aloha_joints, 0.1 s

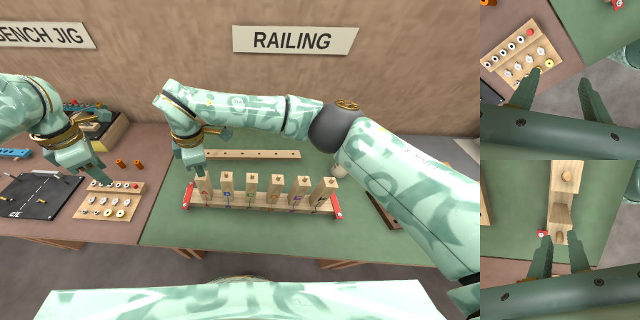R joints 85 -6 -85 80 -139 116 122, 405 106 1026, 0 0 -100, -97 -26 0, 21. L joints 51 69 -39 121 132 -135 43, 378 352 1055, -1 1 -100, -78 -63 1, 53. Torso joints 386. Base. Head -1 52. Camera 126 -1 1416, 62 -1 -78, -2 -100 0
[0.887, 1.196, -0.676, 2.112, 2.306, -2.350, 0.759, 0.48, 1.487, -0.110, -1.478, 1.399, -2.431, 2.026, 2.130, 0.19, 0.386, 0.000, 0.000, 0.000, -0.023, 0.899]

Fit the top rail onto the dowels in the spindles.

[0.889, 1.195, -0.678, 2.113, 2.306, -2.351, 0.761, 0.48, 1.547, -0.035, -1.457, 1.493, -2.387, 2.067, 2.084, 0.19, 0.386, 0.000, 0.000, 0.000, -0.023, 0.899]
